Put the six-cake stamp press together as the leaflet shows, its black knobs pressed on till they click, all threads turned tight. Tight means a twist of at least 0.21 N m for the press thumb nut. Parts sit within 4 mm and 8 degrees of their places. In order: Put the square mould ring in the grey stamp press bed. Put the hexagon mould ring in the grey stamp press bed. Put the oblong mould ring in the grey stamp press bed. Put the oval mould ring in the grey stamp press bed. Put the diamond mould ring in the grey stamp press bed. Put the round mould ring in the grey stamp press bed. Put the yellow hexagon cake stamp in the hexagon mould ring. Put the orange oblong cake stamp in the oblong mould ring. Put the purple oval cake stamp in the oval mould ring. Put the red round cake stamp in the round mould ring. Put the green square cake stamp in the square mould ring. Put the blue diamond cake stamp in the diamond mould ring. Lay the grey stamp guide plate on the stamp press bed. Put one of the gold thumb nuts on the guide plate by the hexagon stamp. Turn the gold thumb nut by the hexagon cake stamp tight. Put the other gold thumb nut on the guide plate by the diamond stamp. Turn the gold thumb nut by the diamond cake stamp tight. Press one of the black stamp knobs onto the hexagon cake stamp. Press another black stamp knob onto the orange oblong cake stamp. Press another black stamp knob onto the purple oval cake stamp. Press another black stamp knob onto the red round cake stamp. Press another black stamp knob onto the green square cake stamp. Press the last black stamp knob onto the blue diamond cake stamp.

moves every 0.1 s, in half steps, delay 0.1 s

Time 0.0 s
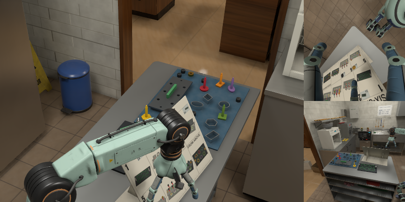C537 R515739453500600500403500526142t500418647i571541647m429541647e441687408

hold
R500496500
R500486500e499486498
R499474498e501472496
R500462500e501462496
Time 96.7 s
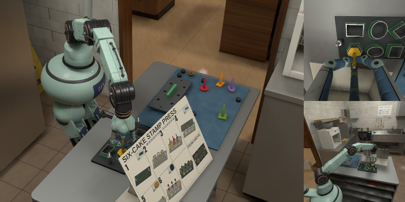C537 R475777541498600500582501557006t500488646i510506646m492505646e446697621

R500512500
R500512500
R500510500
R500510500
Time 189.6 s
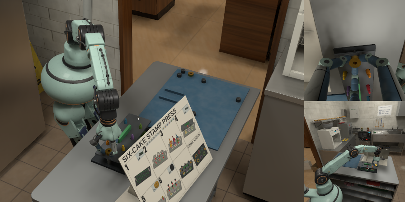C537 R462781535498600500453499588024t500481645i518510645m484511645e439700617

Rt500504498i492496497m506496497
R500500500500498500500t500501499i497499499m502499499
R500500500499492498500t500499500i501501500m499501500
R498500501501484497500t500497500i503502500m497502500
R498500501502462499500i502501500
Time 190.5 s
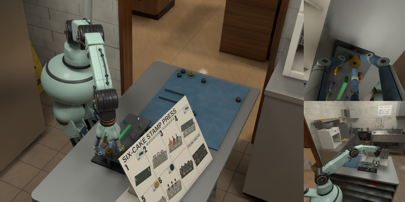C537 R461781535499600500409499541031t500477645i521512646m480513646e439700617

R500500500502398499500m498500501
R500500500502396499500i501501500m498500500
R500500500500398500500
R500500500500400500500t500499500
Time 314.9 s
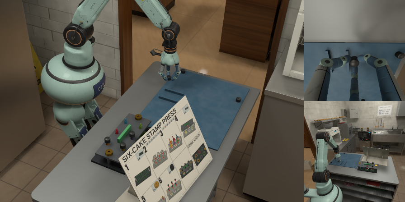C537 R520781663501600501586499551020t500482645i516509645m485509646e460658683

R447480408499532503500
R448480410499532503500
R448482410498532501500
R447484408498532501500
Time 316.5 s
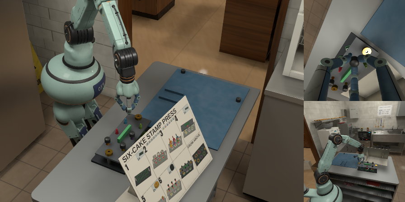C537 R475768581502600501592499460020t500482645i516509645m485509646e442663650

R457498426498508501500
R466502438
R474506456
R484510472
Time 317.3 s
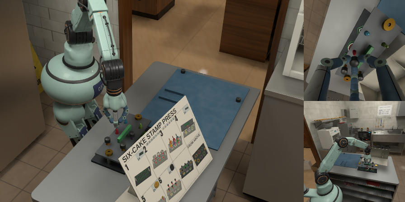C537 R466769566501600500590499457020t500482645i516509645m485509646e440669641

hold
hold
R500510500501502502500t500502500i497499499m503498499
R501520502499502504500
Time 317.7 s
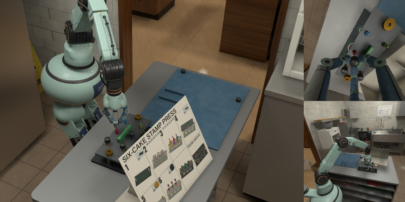C537 R466769566501600500590499457020t500482646i516509646m484508645e440669641

R503524501499500504500
R503524501
R500524500
R500522500
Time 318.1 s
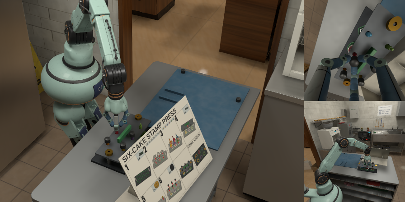C537 R466775566499600500590501457020t500482646i516509646m484509646e441671639

R500512500
hold
hold
Rt500506497i493496496m509496496
Rt500510495i487492493m514493493
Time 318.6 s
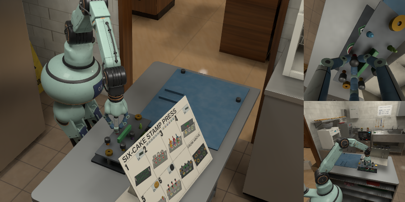C537 R466777566499600500590501457020t500482646i516509646m484509646e442672638

Rt500512494i485491492m516492491
hold
R500502500
R500508500
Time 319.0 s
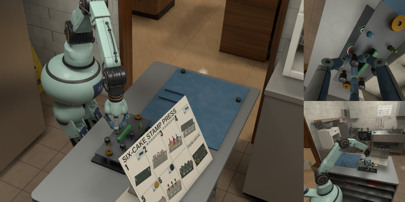C537 R466777566499600500590501457018t500483645i515508645m486508645e442672638

R500510500
R500510500
R500512500t500512494i484492491m515492491
R502516499t500513493i481491489m517490490
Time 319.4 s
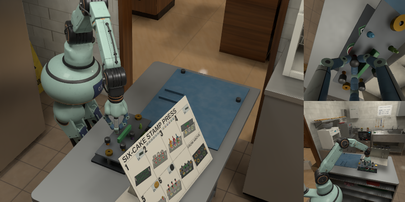C537 R466778566499600500590501457017t500483645i515508645m486508645e442672638

R502520499t500515493i479489488m519489489
R500522500t500516492i479489487m520489488
R500524500
R502500499m520489488
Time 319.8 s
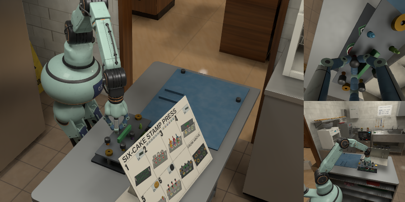C537 R466779566499600499590501457016t500484645i515508644m486508644e442673637

hold
hold
R498502501
hold
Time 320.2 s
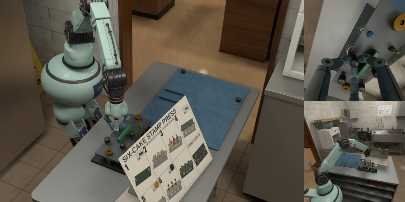C537 R467778566499600500590501457017t500484645i515508645m486507644e442673638

hold
R501502502t500509496i488493494m512494494
Rt500501500i499499500m501499500
R498500501t500498500i502501500m499501500
R498496501t500496500i503502500m497502500
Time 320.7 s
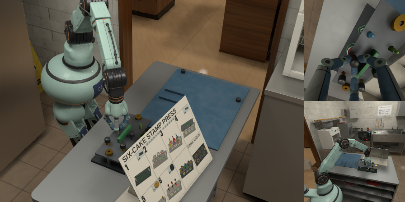C537 R467778566499600500590501457019t500483645i516508645m485508645e442672638

R500480500
R504464505
R516460528t500499500i501501500m498501500
R532468556t500498501i502501501m497502501
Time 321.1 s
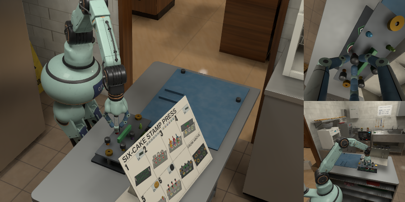C537 R467774566499600500590501457025t500479645i518510645m483510645e441671639

R545476575500496500500t500497501i503502501m497502501
R552486588502490499500t500497501m497502501
R554492594502486499500m498501501
R554494595502482499500
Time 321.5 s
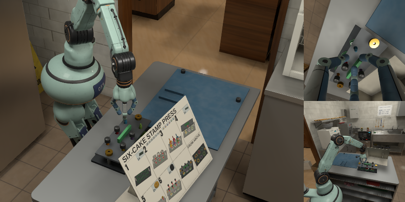C537 R477769584499600500592501461031t500476646i521512646m480512646e444661654

R556496595502480499500m499501501
R556498595502478499500t500499500
R554500594502478499500
R554500594502478499500
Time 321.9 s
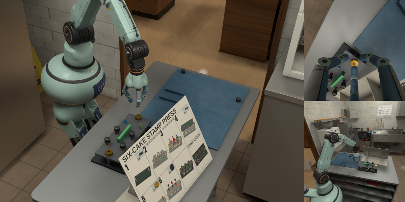C537 R487768603499600499597501474033t500476646i521512646m479512647e445658663

R554502595502480499500
R556504593502480499500
R556504593502478499500
R556506593502478499500
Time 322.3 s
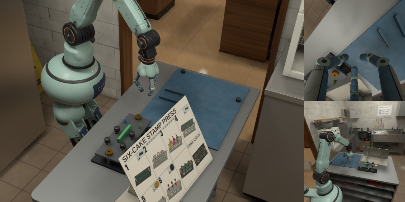C537 R500768626499600499600501492033t500475646i521512646m478513647e448654674

R554506595501478497500
R554506594501480497500
R554508594502480499500
R556510593502478499500
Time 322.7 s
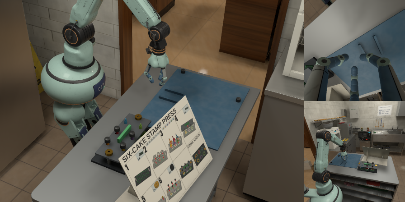C537 R510770644500600499600500506033t500475646i521512646m478513647e450654679

R555512591502478499500
R556512593502480499500
R556514593502480499500
R553516592502478499500
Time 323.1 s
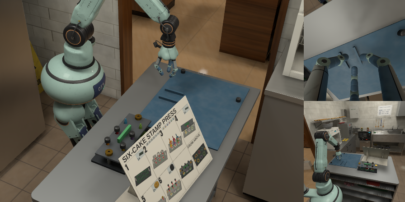C537 R524772668499600499597501524033t500475646i521512646m478513647e458657687

R556518593501480497500
R555522591501482497500
R552528588502484499500
R548530583502490499500
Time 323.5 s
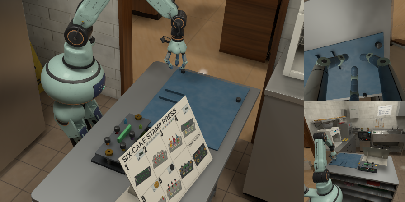C537 R534776686500600499593500536033t500475646i521512646m478513647e465660692

R541534570502494499500
R532536555
R520534533
R510526516
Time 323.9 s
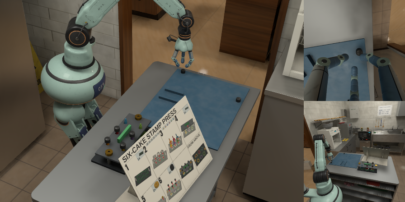C537 R543784702499600500591501542033t500475646i521512646m478513647e475668698

R504516505
hold
hold
hold
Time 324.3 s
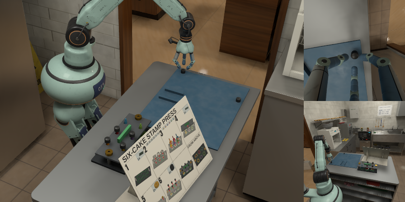C537 R544787703500600500591500541033t500475646i521512646m478513647e476669699

hold
R498510501
R499522503
R501528502
R501528502
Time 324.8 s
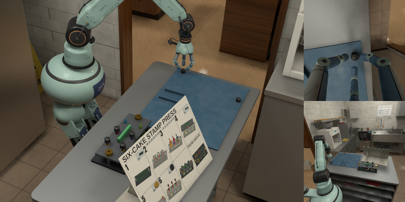C537 R544790704500600500591500541033t500475646i521512646m478513647e478671699

R500526500
R500522500
R500512500
hold
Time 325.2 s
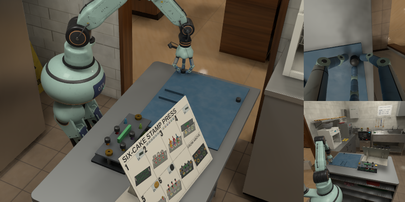C537 R544795704500600500591500541033t500475646i521512646m478513647e480673699

hold
Rt500504500i497498500m504497500
hold
Rt500504500i497498500m504497500
Rt500504500i496498500m504498500
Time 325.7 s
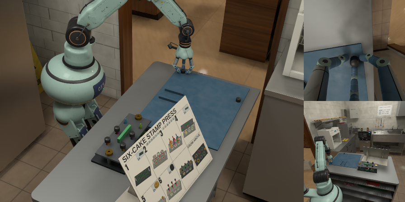C537 R544795704500600500591500541027t500478646i519510646m481510647e480673699

Rt500501500i499500500m502499499
Rt500504498i494497497m506497497
Rt500505498i493497497m507496497
hold
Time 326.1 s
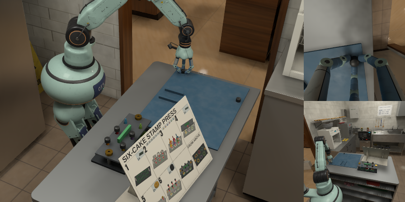C537 R544795704500600500591500541021t500481646i516509645m484509646e480673699

Ri495497498
hold
hold
R498482494
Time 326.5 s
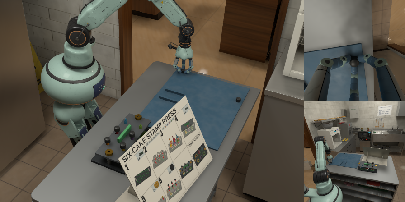C537 R544795704500600500591500541020t500482646i516509645m485509646e480673699

R495464487
R483460464
R472464438
R465466417500498500500
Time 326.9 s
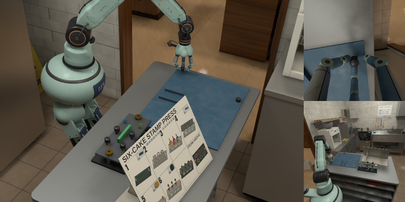C537 R541789698500600500591500541020t500482646i516509645m485509646e474668695

R459468406500496500500
R457472401500496500500
R457476401498496501500
R458478403499496503500
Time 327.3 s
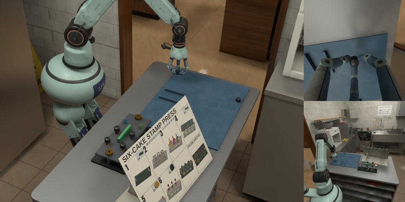C537 R533782678501600501590499544020t500482646i516509645m485509646e466662687

R457476401499496503500
R457478401498494501500
R457480401
R456482399498496501500
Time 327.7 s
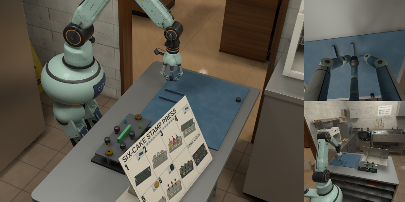C537 R524777656501600501588499547020t500482646i516509645m485509646e460659679

R459482400500494500500
R459482400
R457482401499496503500
R457484401499494503500
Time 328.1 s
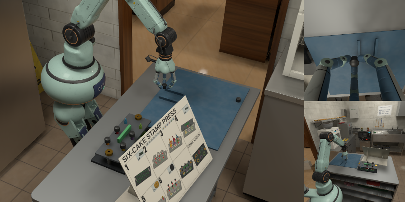C537 R516774636501600501587498550020t500482646i516509645m485509646e456659673

R457486401498494501500
R456486399498496501500
R457486401498496501500
R459488400498496501500
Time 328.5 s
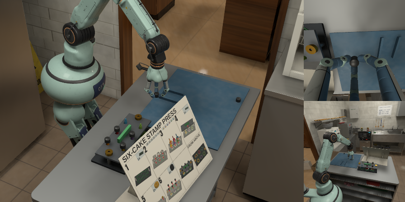C537 R505770611501600501584499554020t500482646i516509645m485509646e453661662

R459490400498496501500
R457492401498496501500
R459494406
R465496417
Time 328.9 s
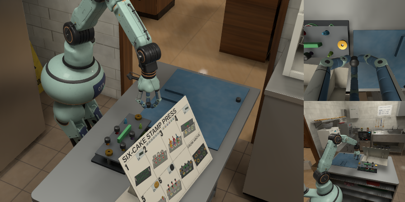C537 R496768589501600501583499556020t500482646i516509645m485509646e451667651

R470500432
R479506452
R488510470
R493508486
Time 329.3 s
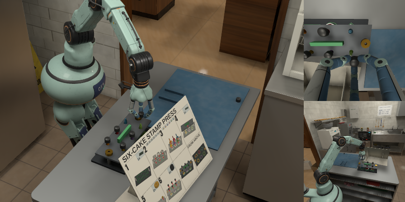C537 R491768576501600501583499556020t500482646i516509645m485509646e450671644

hold
hold
hold
hold
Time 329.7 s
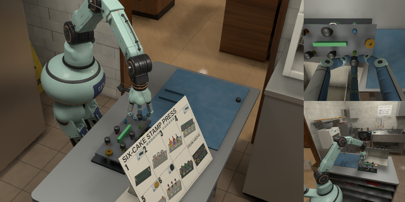C537 R490769575501600501583499556020t500482646i516509645m485509646e450671644

R503510501498498501500
R503520501
R501524502i495498499m506496497
R500524500
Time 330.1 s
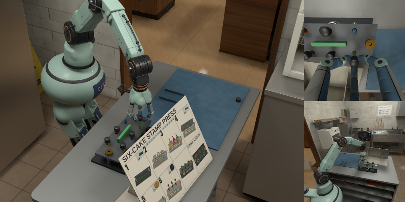C537 R491772575500600500582500557020t500482646i516509645m485509646e451672643

R500524500
R500520500
R500512500
R500504500
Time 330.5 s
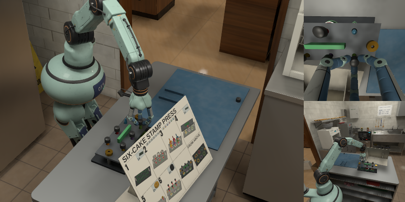C537 R491776575500600500582500557020t500482646i516509646m485508646e452674642

hold
hold
Rt500508497i489494494m512494494
Rt500514493i481490488m519489488
Rt500517491i478488486m522487485
